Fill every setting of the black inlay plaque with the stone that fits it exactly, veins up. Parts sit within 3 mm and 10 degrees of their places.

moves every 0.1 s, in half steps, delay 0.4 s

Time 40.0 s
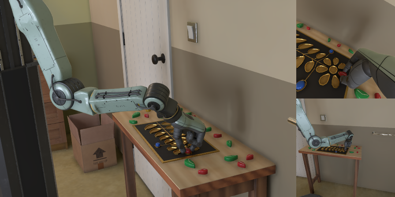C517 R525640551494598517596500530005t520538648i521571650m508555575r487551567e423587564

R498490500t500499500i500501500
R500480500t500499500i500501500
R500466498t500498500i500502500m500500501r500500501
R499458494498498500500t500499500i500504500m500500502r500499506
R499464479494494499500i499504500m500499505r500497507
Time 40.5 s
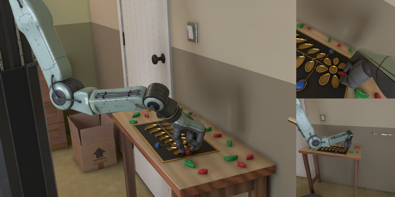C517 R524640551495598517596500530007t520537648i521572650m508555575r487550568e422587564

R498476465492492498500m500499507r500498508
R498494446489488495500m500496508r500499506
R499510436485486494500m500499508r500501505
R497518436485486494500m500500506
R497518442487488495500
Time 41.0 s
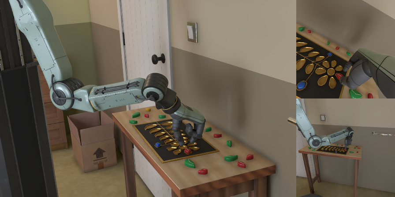C517 R524632549495599515595500531010t520535648i521576650m508554578r487549572e423587563

R497516458491492496500m499501502r500500501
R500510475495494497500
hold
R499500498498500500500m500500501
hold
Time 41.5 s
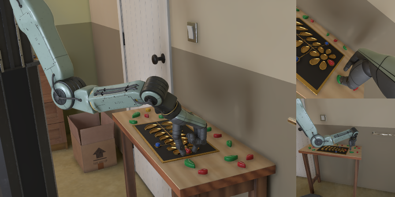C517 R524634532499600503590500543010t520535648i521577650m508552588r487549579e426585558

hold
R501502502t500497500i500502500
R501504502t500494500i499506500
R499508504
R497514503500498500500
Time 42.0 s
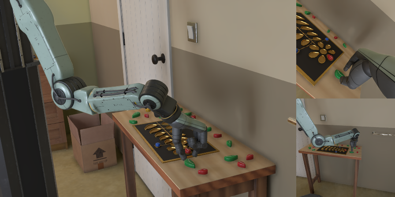C517 R523635529500600500589500545010t520535648i521577650m508553589r487549580e426585557

R497516503
R499516504
R500516502
R500516502
R500510500
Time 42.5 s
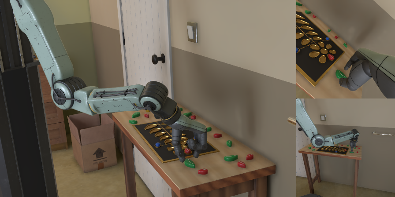C517 R523637529500600500589500545018t519530648i520582650m508553590r487549580e426585557

R500504500
R500502500
hold
hold
Rt500501500i500498500
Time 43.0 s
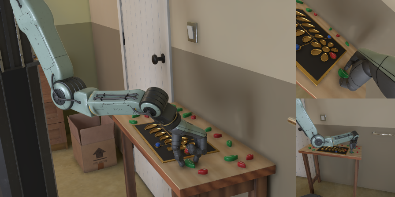C517 R523641530500600500589500546019t519530648i520583650m508553590r487549580e426585557

R500500500500500502500t500504500i501495500
hold
R498502500t500504500i501495500
Rt500503500i500495500
Ri500495500
R500502500t500503501i501494500
Ri501494500
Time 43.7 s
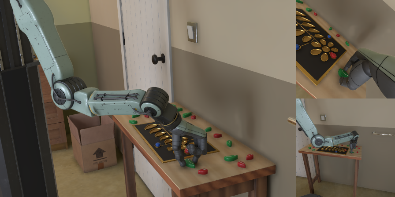C517 R523641530500600500589500546014t520533648i521579650m508553590r487549580e426585557

Rt500499500i500497499
Rt500503498i500495498m500500499r500500499
Rt501508497i501492497m500499496r500500496
Ri501493498
R500500500t500505499i500496499m500500496r500500496
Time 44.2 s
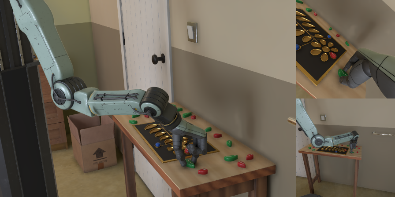C517 R523641530500600500589500546009t520535649i521575651m508553590r487549580e426585557

R500492500t500506499i501495499m500500496r500500497
R500478500t500505499m500500496r500500497
R500462502t500503499i500497499m500500496r500501497
R498452508500502500500i500497499
R492458525500510500500m500500499
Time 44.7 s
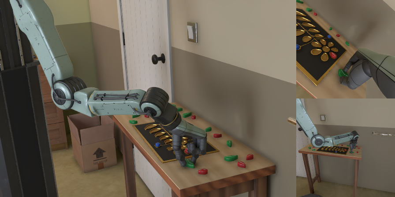C517 R523641530499600500589501546008t520535648i521573650m508552585r487549575e426585557

R483472545500520500500
R475486570500532500500t501505499m500500501r500500501
R469496589500540500500i501496499
R465500597500542500500t501506499i501495499m500500499r500500499
R465500595500542500500t501507499m500501498r500501498
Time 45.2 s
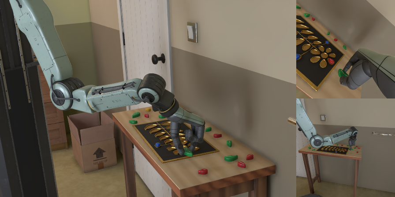C517 R522631534500600500591500540009t519535648i521573650m508553581r487550572e424586559

R469500589500540500500i501493498m500500497r500501497
R472502586500538500500t501507499m500500497r500501497
R472502584502538500500t501508498i501492498m500500497
R471502581502536500500m500501497r500501498
R471502581502536500500
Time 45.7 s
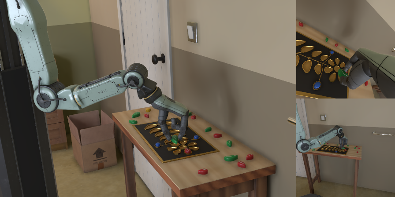C517 R513630558499600499600501503008t520536648i521574650m508553580r487550571e405592574

R473502580500536500500
R474506578500536500500
R474510578502534500500
R474514578502534500500
R474518576502534500500
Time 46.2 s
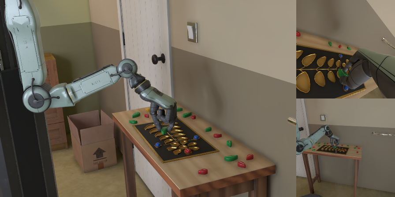C517 R505630581499600499595500468008t520536648i521573650m508554576r487552568e392593578

R476518566501530502500
R485514546501522502500
R492508525501512502500
R498504510
Rt501506498i501494498
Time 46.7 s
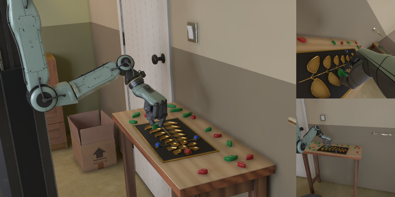C517 R497634603500600499579499439008t520536648i521573650m508554576r487552568e395593579

Rt500504499i500496499m500500501r500500501
Ri500497499m500499503r500499502
Rm500499504r500498503
R500504498t501504499m500499504r500498503
R502510499
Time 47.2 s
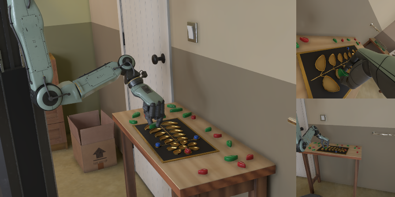C517 R496635608499600500574500433009t520536648i521573650m508554576r487552568e398593581

R503518497
R502518499
R500514498
R500508500
R500504500m500500501r500500501
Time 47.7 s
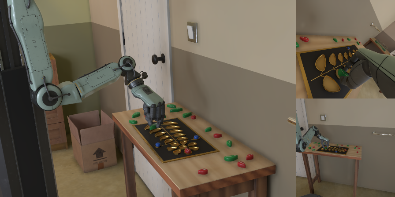C517 R496637607499600500574500433008t520536648i521574650m508553581r487549571e398593581

hold
R500500500
hold
Rt500502500i500497500
R500502500t500501500i500499500
Rt500499500i500501500
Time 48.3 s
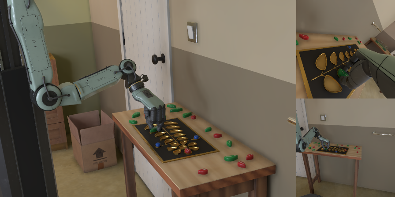C517 R497640607499600500574500433008t520536648i521574650m508552582r487549572e398593581

hold
R498502501t500499500i500501500
Rt500499500i500502500
R498496500t500496500i499504500
R500488500t500497500
R500476500t500499500i499504500m500500501r500500501
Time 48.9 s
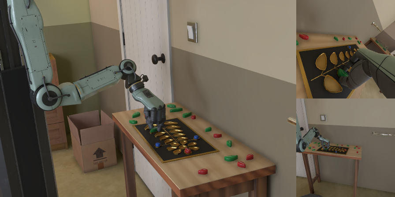C517 R497640607499600500574500433010t520534648i521575650m508553582r487549572e398593581

R501462502m500500503r500499504
R504460511500502498500m500500505r500499505
R510468529503506497500m500500506r500499505
R517480549505510495500m500499504
R525492569508516492500t499500500m500500503r500500502
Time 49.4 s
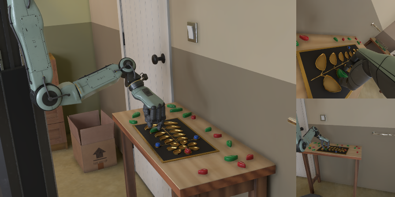C517 R496637607499600500574500433015t520531648i520579650m508553582r487549573e398593581

R529498587511520490500
R533500596511522488500r500500501
R534500600511522486500
R534502602511522486500
R534504602511522486500
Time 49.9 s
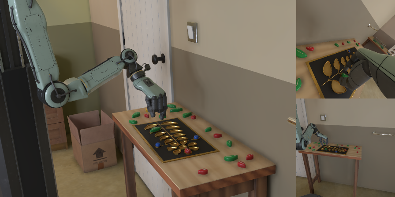C517 R500630618504600504568500427015t520532648i520581651m508552589r487548579e405592586

R532508598510522484500
R530512593508522485500
R526518582507518487500
R523518567507514489500
R514514544506510493500
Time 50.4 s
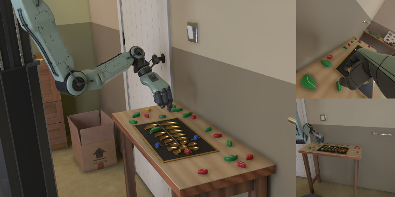C517 R510631646519598511551500414015t519532648i520581651m508552589r487548580e419586604

R507506524503506497500
hold
R500500500
hold
hold
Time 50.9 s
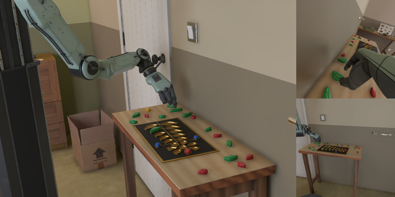C517 R518635667532594512536499407015t519532648i520581651m508552589r487548580e429576621

R504504501t500498500i500501499
R508508502t500496500i499503499
R511512505502498500500
R513518505
R512520503i500501500
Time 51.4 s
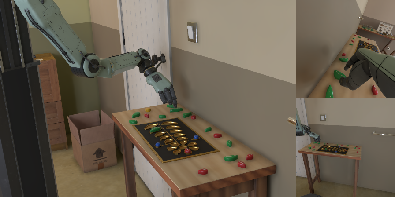C517 R518635668532594512535500406015t519532648i520581651m508552589r487548580e430575623

R508518502
R504514501
R500508500
hold
hold
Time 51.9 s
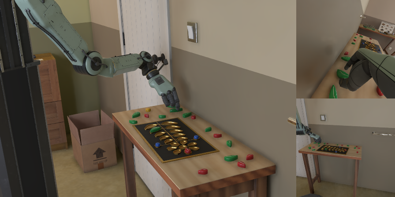C517 R521639669532594513536500407020t519528648i520584650m508552589r487548580e433572624

hold
Rt500501500
Rt500504500i500497500
R500502500
Rt500504500i500496500
Rt499504500i500496500
hold
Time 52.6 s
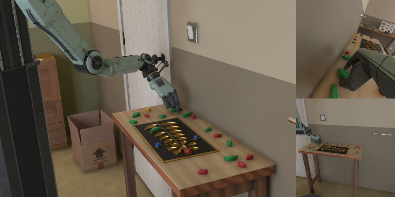C517 R521641669532594513536501407020t520529648i520584650m508552589r487548580e433572625

Rt499504500i500496500
Rt500505500i501496500
hold
Rt500505500i501496500
Rt500503499i500498499
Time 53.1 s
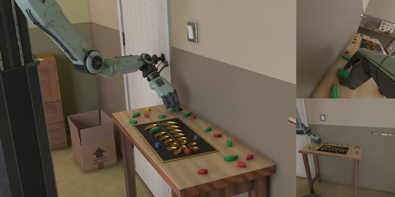C517 R521641669532594513536501407014t520532649i520579650m508552589r487548580e433572625

Rt500506498i500495498m500500497r500500498
R500502498t500508498i500494498m500499496r500500496
R500492498t500508498i501494499
R500480498m500500496r500500496
R499462498500498500500t500504499i500496499m500500496r500500497
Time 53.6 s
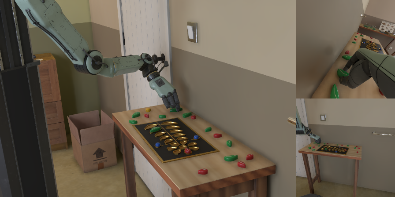C517 R521641669532594513536501407010t520534649i521576650m508552589r487548580e433572625

R496452493t500503499i500497499m500500496r500500497
R487458476500494500500m500501497r500501498
R475474457500488500500
R465488438500484498500t501505499
R460496427499482498500i501495499r500501499
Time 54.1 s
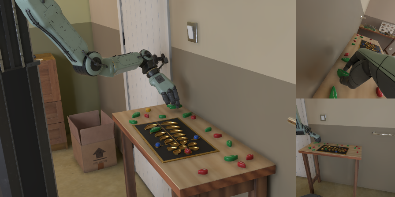C517 R521635669531594513537501407009t520535649i521576650m509552583r487548574e432573624

R453502419498480500500t501506499m500500499r500501498
R450504414500478500500t501507499i501494499m500500498
R447504410500478500500m500500497r500501497
R448508408498478500500t501507498i501493498m500501497
R448512408498476500500t501508498i501492498m500501497r500501498
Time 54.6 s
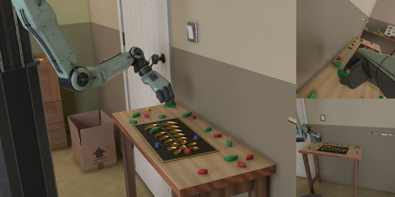C517 R514630656530594517548500412010t520535648i521576650m509553581r487549572e421584608

R450516414500478498500
R456520424500480498500
R468516445500486500500
R481510469498492500500
R491506486
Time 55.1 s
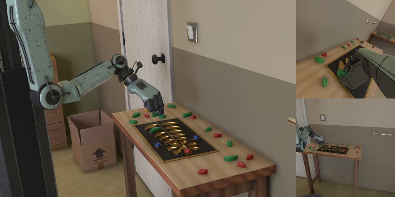C517 R498632629525594523568500426010t520536649i521575650m509554577r487551568e398592582

Rt501506499i501495499
Rt500504499i500496499m500499502r500500501
Rm500499504r500499503
Rm499499504
R500504500m499500504r500499503
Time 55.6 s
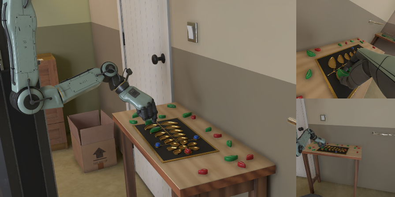C517 R491635619523594525574500433010t520536649i521575650m509554576r487551568e384592571

R500508498502502500500
R499514498502504500500
R499520498
R500518498
R500512498
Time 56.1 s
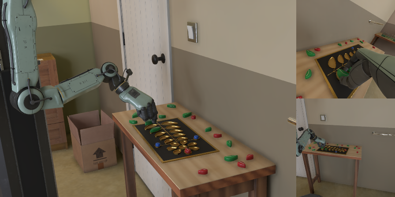C517 R491636619523594525574499433010t520535649i521576650m508553580r487550571e384592571

R500506500
hold
hold
hold
hold
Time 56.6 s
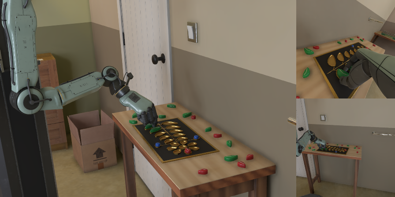C517 R491640618524594525573500432010t520535649i521576650m508553581r487550572e383592571

R500502500t500503500i500497500
Rt500501500i500499500
Rt500499500i500501500
R498504500
R498504501t500498500i500501500
R498500501i500501500
R500492500t499494500i499504500
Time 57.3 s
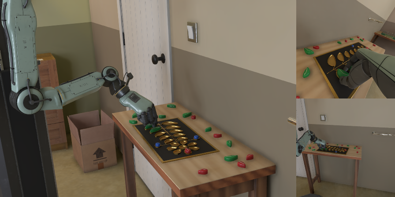C517 R491640618524594525573500432010t520535649i521576650m508553581r487550572e383592571

R500482500t500494500i499505499
R501466504t500497500m500500502r500499502
R500458508500500502500i500502500r500499505
R500464527497496503500t500501500m500500503r500499506
R501474549492490506500m500500503
